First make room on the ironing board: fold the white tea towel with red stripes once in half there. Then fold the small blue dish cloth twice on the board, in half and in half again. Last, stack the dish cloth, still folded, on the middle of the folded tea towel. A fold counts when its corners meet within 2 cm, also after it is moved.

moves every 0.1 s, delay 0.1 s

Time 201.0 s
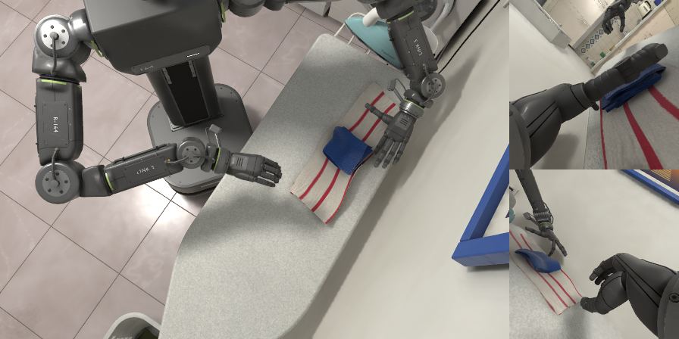C574 R506749318560579487577439484032t513517604i518561605m503562605r490562602l477564592e389728307 L584776342475589462547546575080t603497527i518438605m504372587r485378582l466397572e568709424

hold
hold
hold
hold
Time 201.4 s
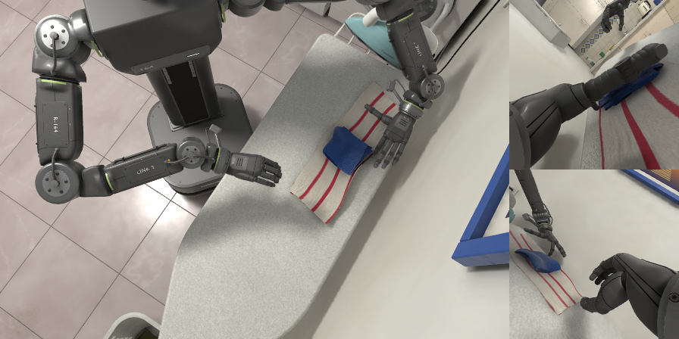C574 R506749318560579487577439484032t513517604i518561605m503562605r490562602l477564592e389728307 L584777342475589462547546575080t603497527i518438605m504372587r485378582l466397572e568709423

L497500501
L496501502
L495501503
L495501504
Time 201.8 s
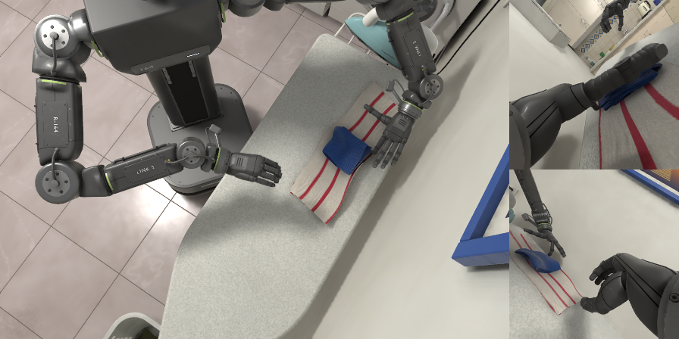C574 R507749318560579487577439484032t513517604i518561605m503562605r490562602l477564592e389728307 L583777342475589462547546575080t603497527i518438605m504372587r485378582l466397572e568709424

L495500504
L494500504
L494499504
L495499504
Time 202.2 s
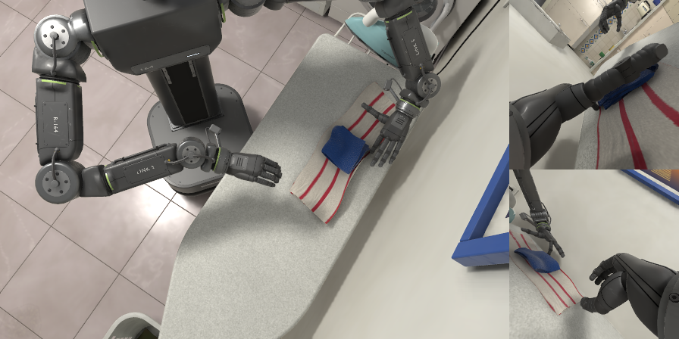C574 R507749318560579487577439484032t513517604i518561605m503562605r490562602l477564592e389728307 L582778344476589461547546575080t603497527i518438605m504372587r485378582l466397572e567709425

L495499504
L495499503
hold
hold
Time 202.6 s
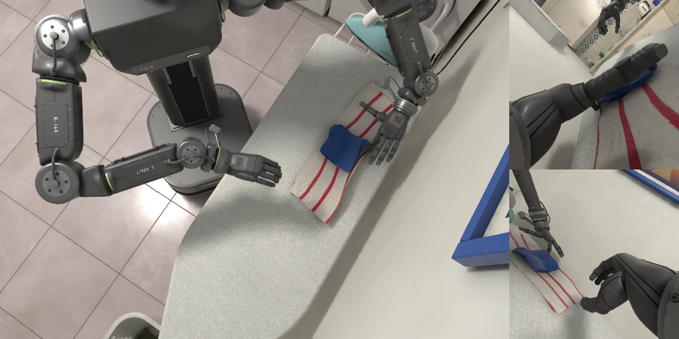C574 R506749318560579487577439484032t513517604i518561605m503562605r490562602l477564592e389728307 L581778345476589461547546575080t603497527i518438605m504372587r485378582l466397572e567708426

L498499501
hold
hold
hold
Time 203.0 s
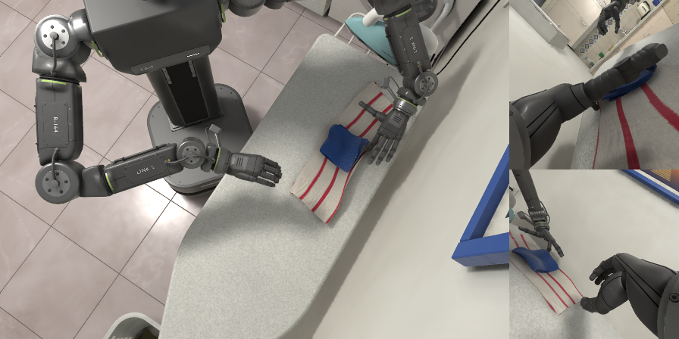C574 R507749318560579487577439484032t513517604i518561605m503562605r490562602l477564592e389728307 L581778345475589461547546575080t603497527i518438605m504372587r485378582l466397572e567708426

hold
hold
L500499499
L502499498
